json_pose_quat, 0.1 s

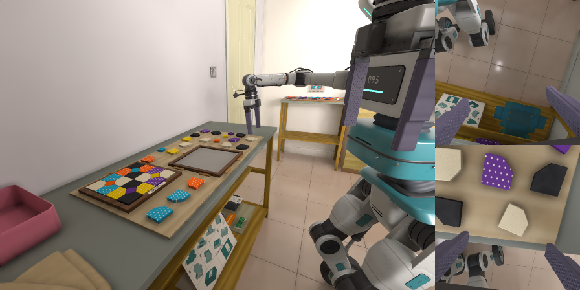R 452 -417 885, -13 4 -99, -40 -92 2, 128. L 322 299 1081, 0 0 -100, 0 100 0, 128. Base. Camera 554 645 1180, 10 -93 -34, -100 -9 -4
{"right": {"position": [0.452, -0.417, 0.885], "rotation": [0.006, -0.977, 0.204, 0.066], "gripper": 0.128}, "left": {"position": [0.322, 0.299, 1.081], "rotation": [0.000, 0.001, -1.000, 0.000], "gripper": 0.128}, "base": [0.000, 0.000, 0.000]}

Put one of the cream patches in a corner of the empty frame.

{"right": {"position": [0.462, -0.423, 0.892], "rotation": [-0.032, -0.961, 0.270, 0.053]}, "left": {"position": [0.321, 0.299, 1.081]}}
